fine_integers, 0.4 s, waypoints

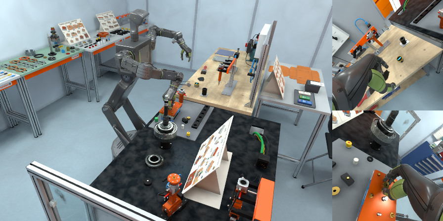R 436 -256 953, 0 0 -100, -19 -98 0, 15, tips 16 31 124, 25 61 126, 5 61 125, -10 43 55, -22 42 51. L 317 397 1067, 0 0 -100, -99 17 0, 34, tips 15 -13 124, 15 -80 125, 6 -43 74, -10 -40 66, -21 -39 60. Base. Camera 940 -1587 1834, -31 78 -54, 92 39 3
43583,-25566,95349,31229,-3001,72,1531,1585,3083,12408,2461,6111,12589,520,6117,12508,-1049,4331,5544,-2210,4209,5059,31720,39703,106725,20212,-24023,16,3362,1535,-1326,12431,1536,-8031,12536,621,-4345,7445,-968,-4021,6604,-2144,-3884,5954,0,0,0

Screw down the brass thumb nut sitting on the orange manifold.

43527,-25329,96018,31086,-3566,27,2616,1634,2448,12425,2558,6878,12580,518,6785,12543,-1061,4248,5632,-2190,4156,5159,31700,39748,106652,20210,-24027,32,3381,1576,-1348,12431,1600,-7980,12485,616,-4359,7482,-970,-4027,6630,-2117,-3887,5937,5,-5,-3
